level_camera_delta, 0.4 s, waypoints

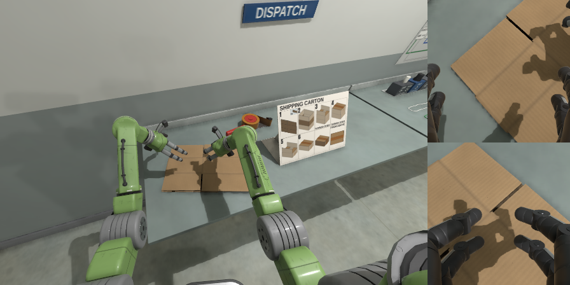R -10 608 537, -47 77 44, 68 0 73, 36, tips 18 -26 146, 18 26 146, -18 26 146, -18 -26 146. L -190 575 529, 39 81 43, 70 3 -71, 126, tips 18 74 147, 18 -74 147, -18 -74 147, -18 74 147. Base. Camera 698, 0 72 70, 100 0 0

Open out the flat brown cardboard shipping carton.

R496557499499488501501t500500500i500500500m500500500r500500500 L548525424488527519500r500500500 B500500500
